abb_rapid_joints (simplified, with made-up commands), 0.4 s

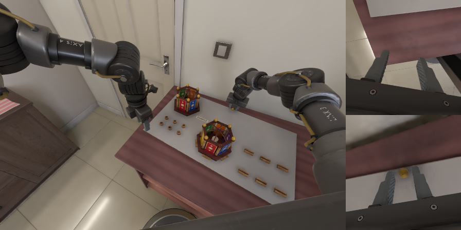R joints 84 33 -122 49 -50 1 -26, 680 -495 33, 25 -21 -94, -65 -76 0, 31. L joints 111 6 -115 101 -64 17 -56, 495 60 205, -1 0 -100, -87 -50 1, 50. Torso joints 831. Base. Camera 128 -12 662, 65 -10 -75, -15 -99 0
T_ROB_R: MoveAbsJ [84.3,33.4,-121.7,49.0,-50.5,1.1,-26.1], v10, fine, tool0;
T_ROB_R: g_MoveTo 31.0;
T_ROB_L: MoveAbsJ [111.1,6.2,-115.4,100.8,-63.7,16.7,-56.3], v10, fine, tool0;
T_ROB_L: g_MoveTo 50.0;
Set_torso [830.9];
Set_base [0.0,0.0,0.0];

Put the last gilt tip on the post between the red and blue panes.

T_ROB_R: MoveAbsJ [83.1,32.4,-122.0,46.3,-49.6,2.2,-26.9], v30, fine, tool0;
